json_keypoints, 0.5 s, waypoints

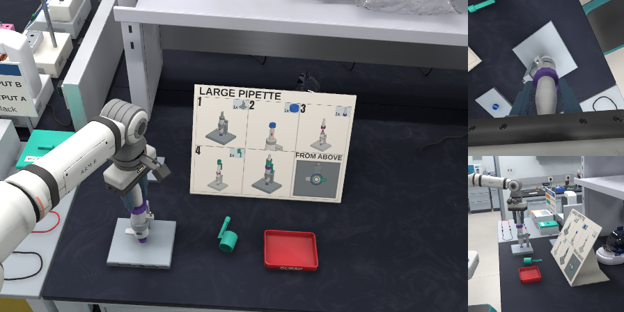R 530 -130 193, 0 0 -100, -93 36 0, 36. Camera -37 -391 977, 68 7 -73, 16 -98 6
{"arm": {"points": [529.6, -130.0, 313.3, 555.8, -140.3, 193.4, 503.5, -120.3, 193.3]}}

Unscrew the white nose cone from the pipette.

{"arm": {"points": [530.5, -130.2, 313.0, 533.7, -158.0, 192.9, 526.1, -102.5, 193.0]}}
